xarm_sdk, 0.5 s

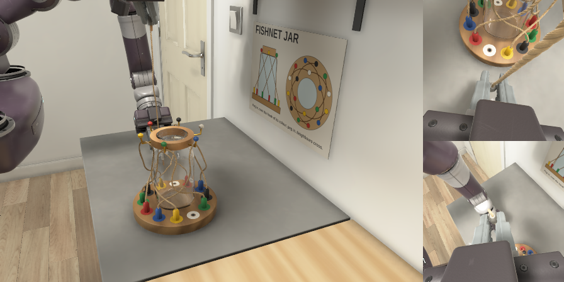R 405 -16 420, 31 67 -68, 91 -42 0, 12. L 413 0 75, 0 -71 -71, -100 -1 0, 15. Base. Camera 235 -812 487, 34 84 -42, 93 -37 0
right.set_servo_cartesian([405.4, -15.6, 420.0, -180.0, -47.3, 65.1])
right.set_gripper_position(110)
left.set_servo_cartesian([412.6, -0.5, 75.0, 179.6, -45.1, -89.4])
left.set_gripper_position(136)
base.move(0.0, 0.0, 0.0)

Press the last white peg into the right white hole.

right.set_servo_cartesian([406.4, -21.9, 420.1, -179.9, -47.3, 65.5])
right.set_gripper_position(0)
left.set_servo_cartesian([413.7, 1.8, 75.3, 179.4, -45.1, -89.3])
left.set_gripper_position(0)
base.move(0.1, 0.0, 0.0)
